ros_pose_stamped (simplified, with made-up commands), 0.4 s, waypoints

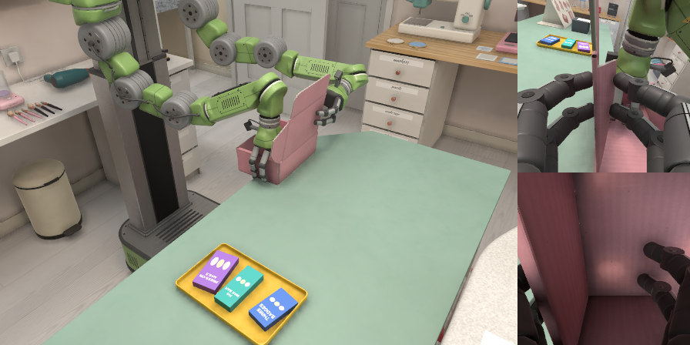R 581 -65 820, 0 -5 -100, 0 100 -5, 77, tips 19 -45 147, 18 47 147, -18 45 147, -18 -45 147. L 641 81 958, -2 -99 -15, -99 0 16, 16, tips 18 16 144, 18 -16 144, -18 -14 144, -18 14 144. Base. Camera 1199 -888 1517, -51 64 -57, 79 61 -3
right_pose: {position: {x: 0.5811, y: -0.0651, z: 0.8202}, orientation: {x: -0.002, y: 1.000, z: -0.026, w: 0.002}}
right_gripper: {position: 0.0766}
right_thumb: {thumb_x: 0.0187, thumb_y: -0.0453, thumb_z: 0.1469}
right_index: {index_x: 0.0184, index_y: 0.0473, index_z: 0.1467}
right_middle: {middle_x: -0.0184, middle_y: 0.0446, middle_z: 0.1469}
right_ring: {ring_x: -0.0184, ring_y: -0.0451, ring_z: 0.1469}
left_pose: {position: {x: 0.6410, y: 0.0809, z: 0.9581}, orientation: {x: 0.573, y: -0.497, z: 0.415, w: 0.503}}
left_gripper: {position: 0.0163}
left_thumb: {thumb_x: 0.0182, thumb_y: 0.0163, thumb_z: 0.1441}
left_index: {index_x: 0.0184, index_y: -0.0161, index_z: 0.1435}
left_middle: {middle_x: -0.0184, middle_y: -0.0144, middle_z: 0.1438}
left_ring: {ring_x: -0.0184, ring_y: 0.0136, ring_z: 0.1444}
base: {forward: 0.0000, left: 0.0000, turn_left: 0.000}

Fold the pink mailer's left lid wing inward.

right_pose: {position: {x: 0.5800, y: -0.0673, z: 0.8144}, orientation: {x: -0.002, y: 0.999, z: -0.035, w: 0.000}}
right_gripper: {position: 0.0589}
right_thumb: {thumb_x: 0.0187, thumb_y: -0.0449, thumb_z: 0.1469}
right_index: {index_x: 0.0184, index_y: 0.0394, index_z: 0.1477}
right_middle: {middle_x: -0.0184, middle_y: 0.0476, middle_z: 0.1469}
right_ring: {ring_x: -0.0184, ring_y: -0.0453, ring_z: 0.1469}
left_pose: {position: {x: 0.6442, y: 0.0782, z: 0.9572}, orientation: {x: 0.571, y: -0.495, z: 0.417, w: 0.505}}
left_gripper: {position: 0.0000}
left_thumb: {thumb_x: 0.0182, thumb_y: 0.0052, thumb_z: 0.1413}
left_index: {index_x: 0.0184, index_y: -0.0022, index_z: 0.1396}
left_middle: {middle_x: -0.0184, middle_y: 0.0036, middle_z: 0.1383}
left_ring: {ring_x: -0.0184, ring_y: -0.0047, ring_z: 0.1380}
